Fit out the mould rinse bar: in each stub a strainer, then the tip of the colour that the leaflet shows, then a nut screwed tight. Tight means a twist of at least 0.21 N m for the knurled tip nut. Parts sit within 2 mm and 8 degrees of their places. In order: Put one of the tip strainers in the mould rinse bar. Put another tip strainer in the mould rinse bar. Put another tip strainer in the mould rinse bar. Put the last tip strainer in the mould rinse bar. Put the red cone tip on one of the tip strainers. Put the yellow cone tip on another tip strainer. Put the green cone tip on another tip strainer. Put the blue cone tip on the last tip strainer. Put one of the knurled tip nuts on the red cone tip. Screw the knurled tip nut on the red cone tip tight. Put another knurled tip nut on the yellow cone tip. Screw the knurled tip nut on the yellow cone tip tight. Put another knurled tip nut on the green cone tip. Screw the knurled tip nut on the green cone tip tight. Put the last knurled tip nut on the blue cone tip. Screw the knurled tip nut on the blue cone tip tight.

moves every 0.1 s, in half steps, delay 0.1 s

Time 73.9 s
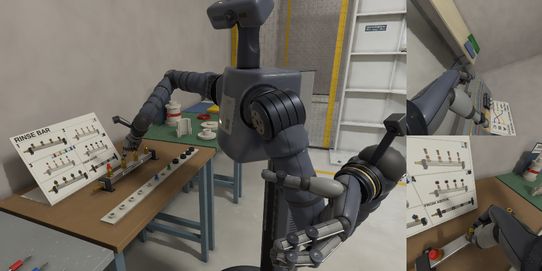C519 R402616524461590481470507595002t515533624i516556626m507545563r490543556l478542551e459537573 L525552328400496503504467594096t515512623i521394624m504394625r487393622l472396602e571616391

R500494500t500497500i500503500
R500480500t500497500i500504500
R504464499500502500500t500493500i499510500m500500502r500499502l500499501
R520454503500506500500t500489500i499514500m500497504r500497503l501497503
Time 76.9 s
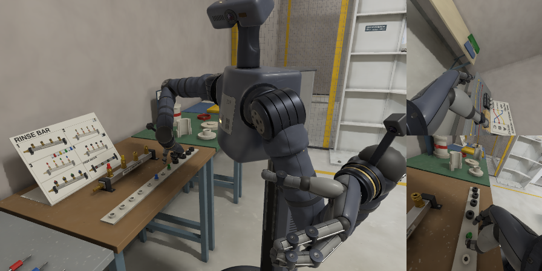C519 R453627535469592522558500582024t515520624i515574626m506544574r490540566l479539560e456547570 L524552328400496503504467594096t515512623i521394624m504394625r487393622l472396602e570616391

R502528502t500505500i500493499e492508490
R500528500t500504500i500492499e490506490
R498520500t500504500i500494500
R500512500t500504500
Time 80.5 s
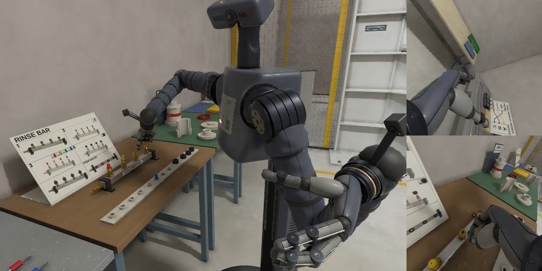C519 R416612544462592501503500600003t515533624i516556625m506545563r490542556l478542551e470538581 L525552328400496503504467594096t515512623i521394624m504394625r487393622l472396602e570616391

hold
hold
R491500502
R481502502
R477504503498500500500
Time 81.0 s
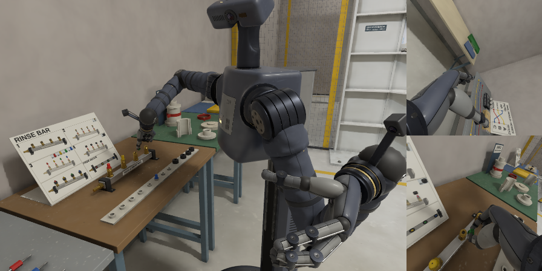C519 R415612545462592501503500600003t515533624i516556625m506545563r490542556l478542551e469538581 L525552328400496503504467594096t515512623i521394624m504394625r487393622l472396602e570616391

R477504501
R484506500
R492510500t503512497r500501500
R498512502
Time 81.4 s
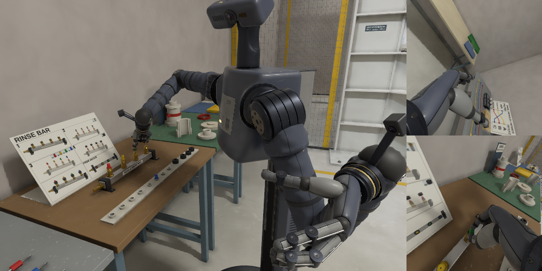C519 R410613545462592500503501600003t515533624i516556625m506545563r490542556l478542551e467537580 L524552328400496503504467594096t515512623i521394624m504394625r487393622l472396602e570616391

R500512500
R500510500
R500510500
hold
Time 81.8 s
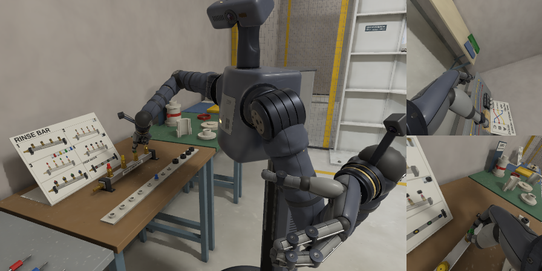C519 R410616545462592500503501600002t516533624i516556625m506545563r490543556l478542551e467538579 L525552328400496503504467594096t515512623i521394624m504394625r487393622l472396602e570616391

hold
hold
Rt500506498i501494498
R500498500t500501500i500499500
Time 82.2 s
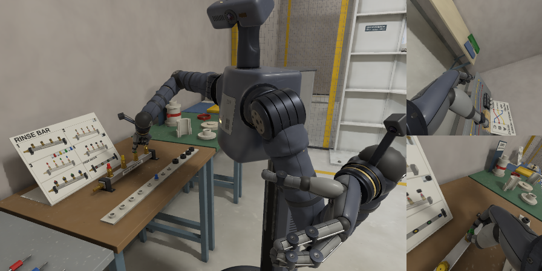C519 R410616545462592500503501600002t516533624i516556625m506545563r490543556l478542551e466538579 L525552328400496503504467594096t515512623i521394624m504394625r487393622l472396602e570616391

Rt500499500i500501500
R500494500t500497500i499503500
R500482500t500496500i499504500
R503466497t500493500i499510500m500500502r500499502l500499501
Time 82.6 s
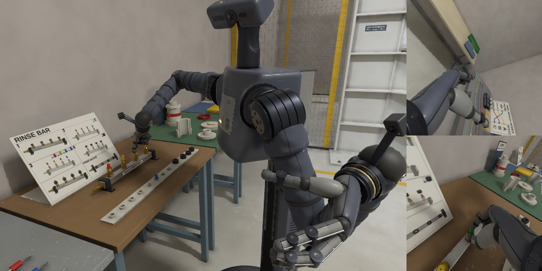C519 R410615545462592500503501600006t516530625i516558626m506545563r490543556l478542551e467538579 L524552328400496503504467594096t515512623i521394624m504394625r487393622l472396602e570616391

R519458482t500489500i500514500m500498506r500497503l501497503
R536458461500502500500t500492500m500499504r500498506l500499504
R552482442500504500500t499496500i500506500m500498505r500499504l500499503
R561508430502504500500m500500506l501499505e449498462
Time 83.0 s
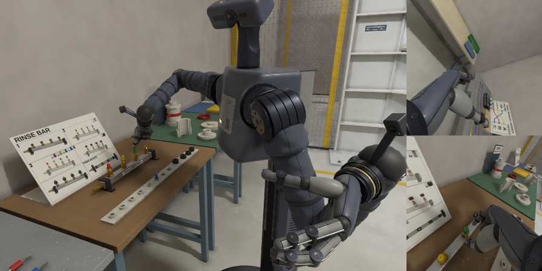C519 R415607539462592500504501600023t516520625i516572626m506544568r490540561l478540554e468537580 L525552328400496503504467594096t515512623i521394624m504394625r487393622l472396602e570616391

R566526425502504500500r500500502e435502450
R564530426502504500500l501500504
R566538429500504500500m500500501r500500502l500500502
R563546432500504500500r500500502
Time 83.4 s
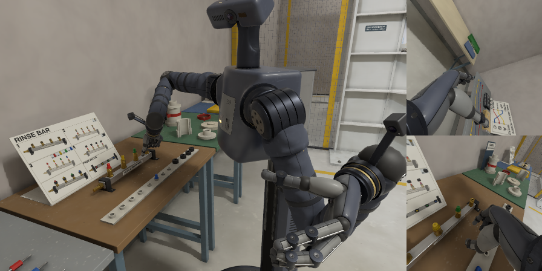C519 R429612524461592503507500600023t515520625i515573626m506544573r490540563l479539559e455538570 L524552328400496503504467594096t515512623i521394624m504394625r487393622l472396602e570616391

R555552439r500500502
R547554447r500500502
R533546462
R519534478
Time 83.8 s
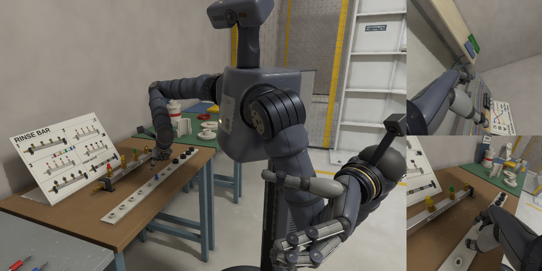C519 R440623512461592503508500600023t515520625i515573626m506544574r490540566l479539560e444548554 L524552327400496503504466594096t515512623i521394624m504394625r487393622l472396602e570616391

R510518492
R505508497
hold
hold
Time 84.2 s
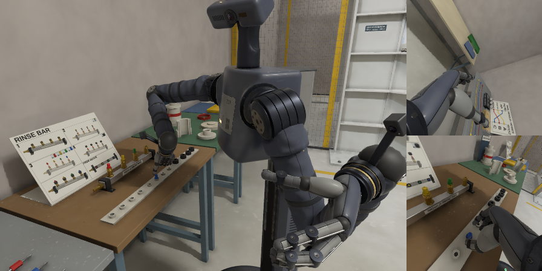C519 R442627510461592503508500600023t515520625i515573626m506544574r490540566l479539560e442552550 L525552328400496503504467594096t515512623i521394624m504394625r487393622l472396602e570616391

R500500500
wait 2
R500512500t500506500i500494500
R500524500
R500528500t500506500i500494500e496510489
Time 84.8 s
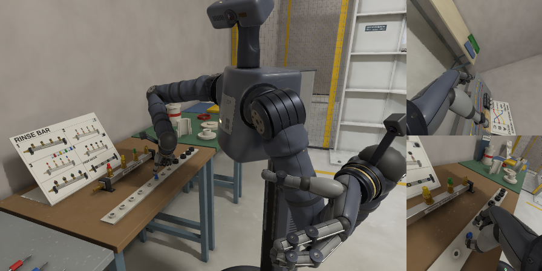C519 R442628510461592503508500600021t515521625i515572626m506544574r490540566l479539560e442552550 L525552328400496503504467594096t515512623i521394624m504394625r487393622l472396602e570616391

R500526500t500505500i500493500
R500520500t500505500i500493500
R500512500t500505500i500493500
R500506500t500505500i501493500
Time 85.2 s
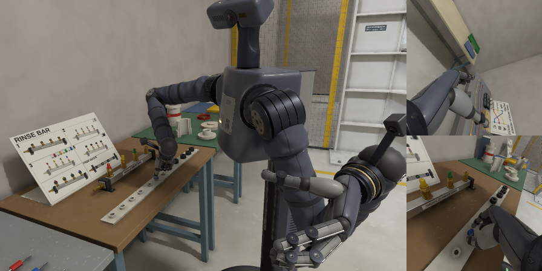C519 R442633510461592503508500600009t515529625i516563626m506544574r490540566l479539560e441555548 L524552328400496503504466594096t515512623i521394624m504394625r487393622l472396602e570616391

Rt500505500i501493500
Rt500506499i501493499
Rt500504499i501494498
Rt500508497i501491496m500500498r500500498l500501498
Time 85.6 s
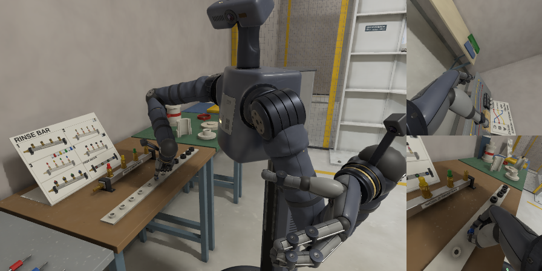C519 R442634510461592503508500600003t516533625i516557627m506544574r490540566l479539560e441555548 L525552328400496503504467594096t515512623i521394624m504394625r487393622l472396602e570616391

Rt501512496i502487495m500500497r500500497l501500497
Rm500500497r500500497l501500497
R500496500m500500497r500500497l501501497
R498482500m500500497r500500497l501500498
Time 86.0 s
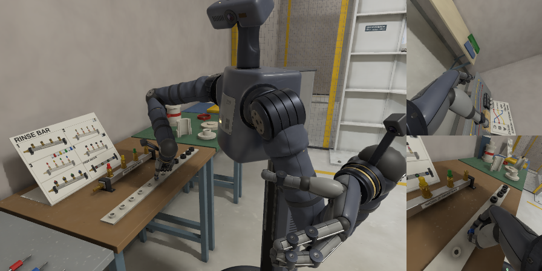C519 R442634510461592503508500600001t515533624i516556626m507544571r490540563l479539557e441555548 L524552328400496503504467594096t515512623i521394624m504394625r487393622l472396602e570616391

R496462499m500500497r500500497l500500498
R496436499
R495418505m500500497r500500497l500500498e497432512
R488414526e512420538
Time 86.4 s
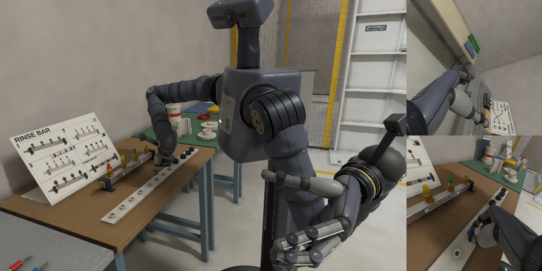C519 R442626510461592503508500600002t515533624i516556626m507544568r490540560l479539554e441551550 L524552328400496503504467594096t515512623i521394624m504394625r487393622l472396602e570616391

R480422553m500500497r500501498l500501498e541434573
R473444582e572454598
R467466599e594478608
R468482605t502512496m500501498r499501499l500501499
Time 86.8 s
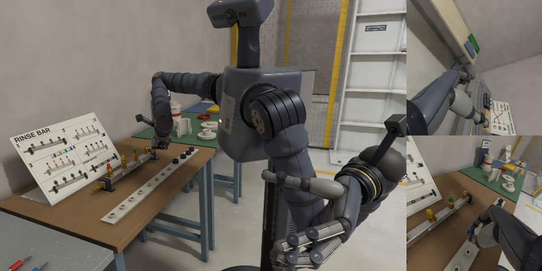C519 R438610520461592503508500600002t515533624i516556626m507544564r491541558l479540552e449537563 L524552327400496503505467594096t515512623i521394624m504394625r487393622l472396602e570615391

R468488605
R468494605
R468500605r500501499
R470510606
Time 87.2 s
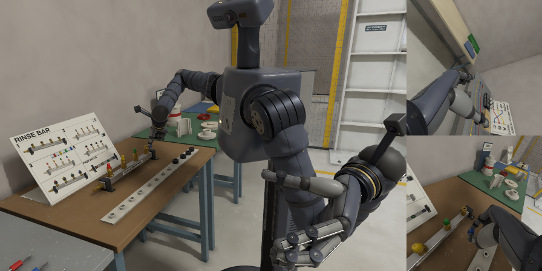C519 R431607542462592502508501600002t515534624i516556626m507545563r490542557l478541551e474538584 L525552328400496503505467594096t515512623i521394624m504394625r487393622l472396602e571616391

R471518598
R479520573
R487518546
R495512523
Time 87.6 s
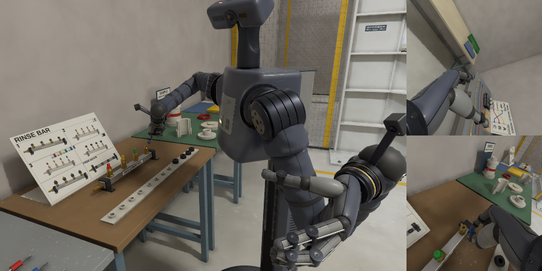C519 R425610562461592502508501600002t515534624i516556626m507545563r490542556l478541551e492542591 L525552328400496503505467594096t515512623i521394624m504394625r487393622l472396602e571616391

R498506510
R499502504
hold
hold
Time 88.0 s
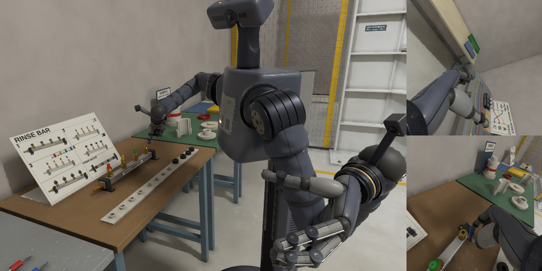C519 R424612565461592503508500600002t515534624i516556626m507545563r490542556l478541551e494542591 L524552328400496503504467594096t515512623i521394624m504394625r487393622l472396602e571616391

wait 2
R490500500
R481500502498500498500
R477502503
R479506503498500498500
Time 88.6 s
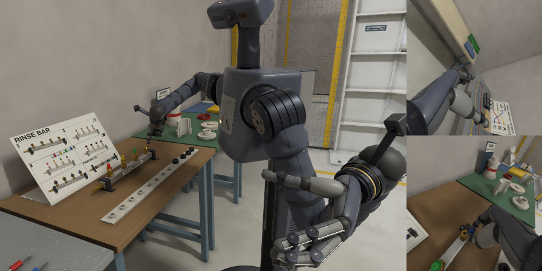C519 R423612565461592503508501600002t515534624i516556626m507545563r490542556l478541551e492542591 L525552328400496503504467594096t515512623i521394624m504394625r487393622l472396602e571616391

R485508503
R492510500
R498512500
R500512500
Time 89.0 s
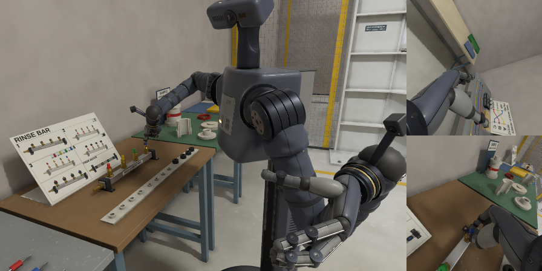C519 R419614566462593502508501600002t515534624i516556626m507545563r490542556l478541551e489541590 L524552328400496503504467594096t515512623i521394624m504394625r487393622l472396602e571616391

R500510500
R500510500
hold
hold
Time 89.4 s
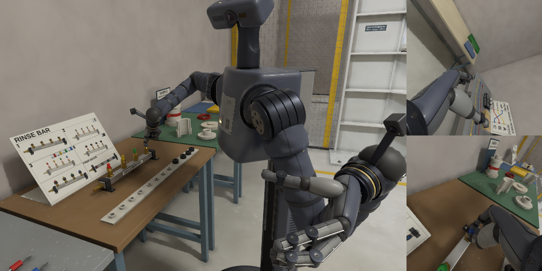C519 R419616566463593502508501600002t515534624i516556626m507545562r490542556l478541551e488541590 L524552328400496503504467594096t515512623i521394624m504394625r487393622l472396602e571616391

hold
Rt502509498i501491497r500501500
R500498500t501503499i501497499r500501500
Rt500499500i500501500r500499500
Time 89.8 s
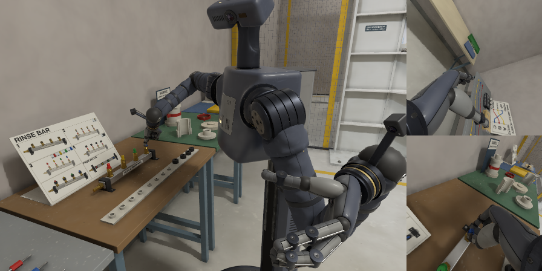C519 R419616566462593502508501600002t515533624i516556626m507545562r490543556l478541551e488541590 L525552328400496503504467594096t515512623i521394624m504394625r487393622l472396602e571616391

R500496500t500498500i500502500r500499500
R500486500t500497500i499503500
R500474500t500496500i499504500
R500464500t500489500i499513500m500499505r500500503l500500503
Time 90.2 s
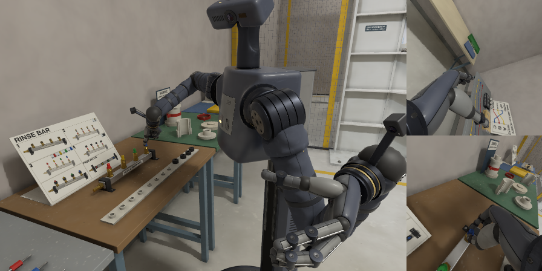C519 R419614566462593502508501600007t515530624i516559626m507545562r490542556l478541551e488541590 L524552328400496503504467594096t515512623i521394624m504394625r487393622l472396602e571616391

R500458500t500493500m500499504r500499504l500499503
R500466500m500499507r500499507l501498506
R500476500m500500506
Rm500500506r500499504l500500503
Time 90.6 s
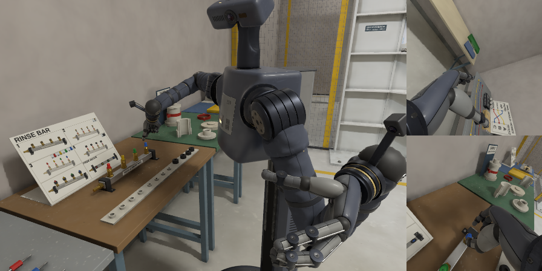C519 R419607566462593502508501600020t515523624i515572626m507543569r490541562l479539556e492542591 L525552328400496503504467594096t515512623i521394624m504394625r487393622l472396602e571616391

Rm500500503r500500502l500500502
R500500500m499500502r500500502l500500502
hold
Rm500500501
Rt500496501i500505501m500500505
Rt500486502i502516502m499505523
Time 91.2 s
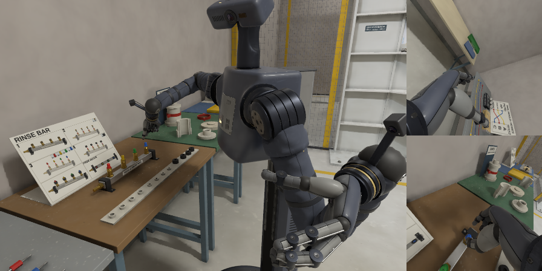C519 R419606566462593502508501600020t515523624i515572626m506543574r490540566l479539559e492542591 L524552328400496503504467594096t515512623i521394624m504394625r487393622l472396602e571616391

Rt500475501i505526500m498528544
Rt500472498i505525497m499552543
Rt500480496i506516496m501554524
Rt500490497m502532505
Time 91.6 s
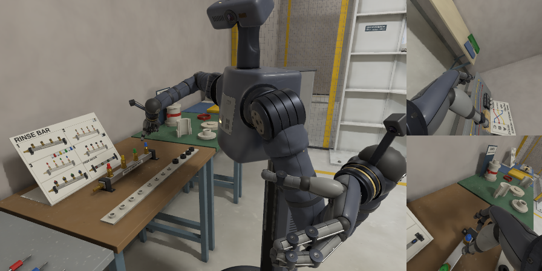C519 R419606566462593502508501600072t515498626i520599626m504570620r490540566l479539559e492542591 L524552328400496503504467594096t515512623i521394624m504394625r487393622l472396602e571616391

Rm502515500
hold
hold
hold
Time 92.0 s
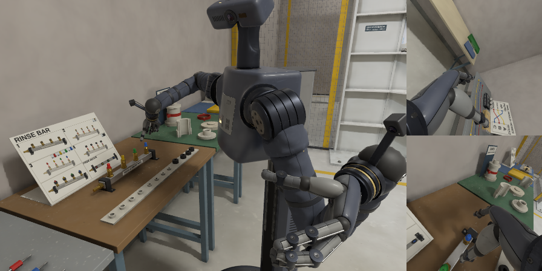C519 R419606566462593502508501600096t515488623i523601626m507606626r490540566l479539559e492542591 L524552328400496503504467594096t515512623i521394624m504394625r487393622l472396602e571616391

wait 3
R513506495499498494500t500512502i501496500m500494500
R531512491501494488500t500518502i501491500m500488500
R551520485502490482500
R568526479501486476500t500511500i500496498m500489500
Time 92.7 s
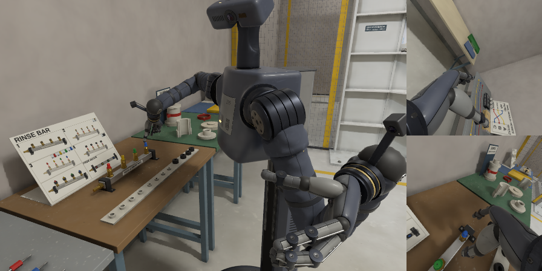C519 R424608564468595501505500600078t515502625i524593627m507597626r490540566l479539559e493542591 L524552328400496503504467594096t515512623i521394624m504394625r487393622l472396602e571616391

R579530477501484469500t500504500i500493499m500489500
R580534475501482469500t500505500i500490500m500489500
R575538476501482467500t500505500i500499500m500500499
R569542477501484469500t500501500i500499500m500497500
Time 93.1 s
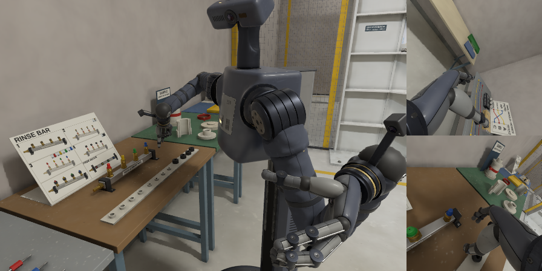C519 R441615559488599500493499600060t515509625i524584626m507584626r490540566l479539559e496542592 L525552328400496503504467594096t515512623i521394624m504394625r487393622l472396602e571616391

R567550478501490480500i500499500m500497500
R562556481t500503500i500495500m500494500r500500499l500500499
R546548486t500499500i500501500m500499500r499500500l501500500
R530534493500500500500t500505499i500498499m500498499r500500499
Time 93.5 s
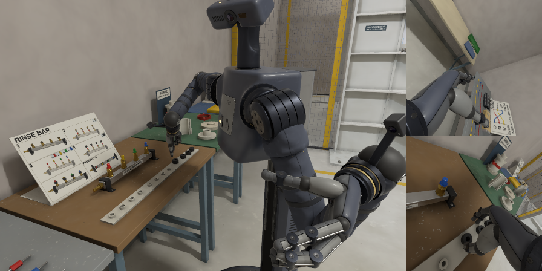C519 R455626555500600500487500599055t515512625i524583626m507581626r490540566l479539559e494542591 L524552328400496503504467594096t515512623i521394624m504394625r487393622l472396602e571616391

R515518495t500500499i500499500m500501500r500500501l500500501
R505508497
Rt500498500
hold
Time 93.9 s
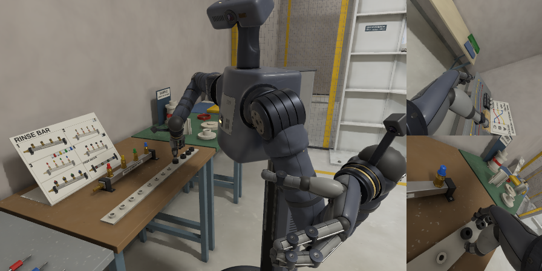C519 R458629554500600500487500599054t515512624i524582626m507582625r490540566l479539560e491542591 L524552328400496503504467594096t515512623i521394624m504394625r487393622l472396602e571616391

hold
R500512500t500506501i500495500m500495500
R500524498
R500528498t500505500i500495500m500495500
R500528498t500504500i500494500m500495500
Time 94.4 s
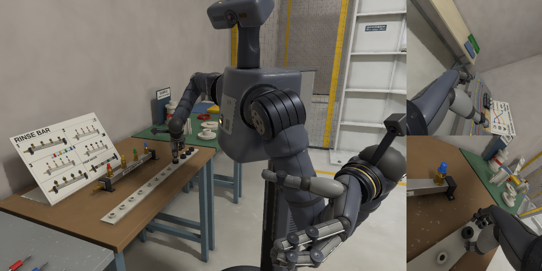C519 R458632554500600500487500599047t515516625i524578626m507578625r490540566l478539560e489542590 L525552328400496503504467594096t515512623i521394624m504394625r487393622l472396602e571616391

R500522498t500504500i500494500m500495500
R500512500t500504500i500494500m500495500
Rt500505500i500494500m500495500
Rt500505500i500494500m500495500
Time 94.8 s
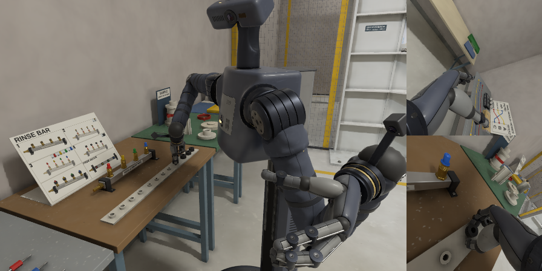C519 R458636554500600500487500599036t515521625i524571626m507572625r490540566l478539560e485543589 L524552328400496503504467594096t515512623i521394624m504394625r487393622l472396602e571616391

R500500500t500505500i500494500m500495500
Rt500505500i500493500m500494500
Rt500500499i500499500m500494500
Rt500506499i499496499m500498499r500500499
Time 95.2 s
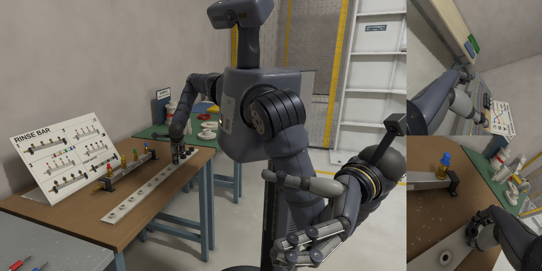C519 R458636554500600500487500599026t515524625i524565626m507566626r490540566l478539560e485543589 L525552328400496503504467594096t515512623i521394624m504394625r487393622l472396602e571616391

Rt501516496i499493497m499496497r500500497l500500498
R496498501t501520495i499491497m499495497l501500497
R482482506t502518495r500500497
R466462513500498500500m500493498r500500497l501501497
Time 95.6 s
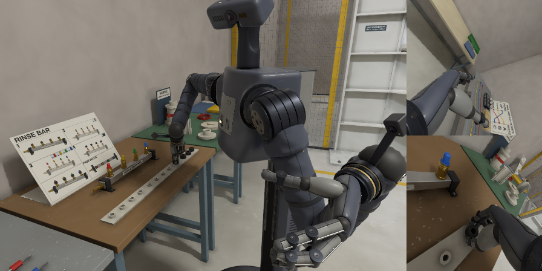C519 R457636554500600500487500599024t515526624i524565626m506565625r490540564l479539558e485543589 L524552328400496503504467594096t515512623i521394624m504394625r487393622l472396602e571616391

R462436514500490500500r500500497
R463418510500478500500i498490497m500492497r500500497l500500498
R454414494500460500500t502518495r500500497l500500498e546488513
R438420474500442500500t502520494i498488496m500491496l500500498
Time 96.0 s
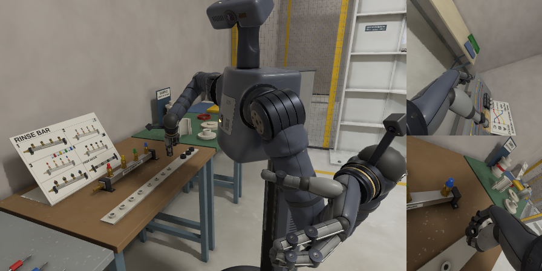C519 R450624556500600500479500598024t515526624i525565626m506565625r490540561l479540555e495542592 L524552328400496503504467594096t515512623i521394624m504394625r487393622l472396602e571616391

R424444454500432500500t503523493i498487496m500490496r500501497l500501498
R415468442502426502500l500501498
R412484437500424502500
R412492435500424500500r499501499l500501499
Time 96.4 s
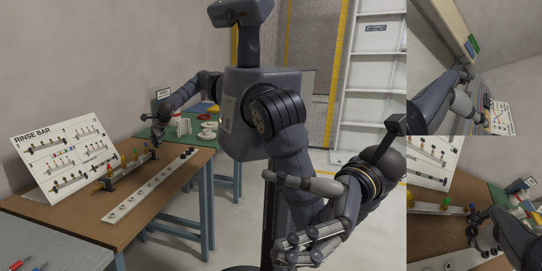C519 R435611548500600500437500578023t515526624i525564625m506565625r490541557l478541552e495540592 L525552328400496503504467594096t515512623i521394624m504394625r487393622l472396602e570615391

R417494434500426500500
R417494432500426502500
R419494432498424502500r500502499
R421496431498424502500
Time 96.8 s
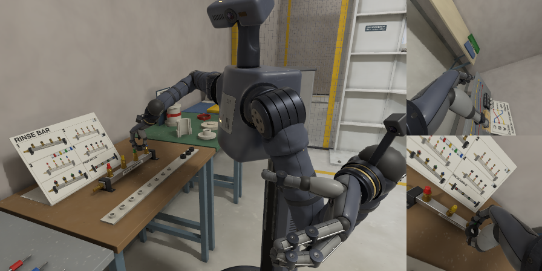C519 R417610534501600501406500533023t515526624i525564625m506565625r490542556l478542551e486540589 L525552328400496503504467594096t515512623i521394624m504394625r487393622l472396602e570615391

R423496431498424502500
R426498430498426500500
R427500432500428500500
R433502435498434502500
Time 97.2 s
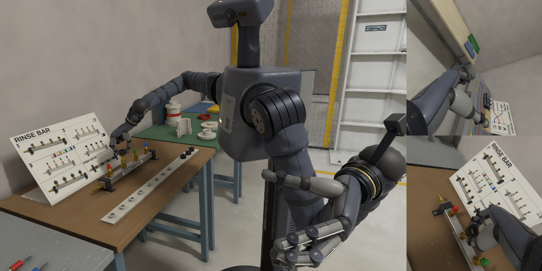C519 R401609519501600501402501479023t515526624i525564625m506565625r490543556l478542551e475540584 L525552328400496503504467594096t515512623i521394624m504394625r487393622l472396602e570615391

R452502448498454502500e448492466 Le500500498
R474502463498474502500
R490502481500488502500
R497504493500496500500
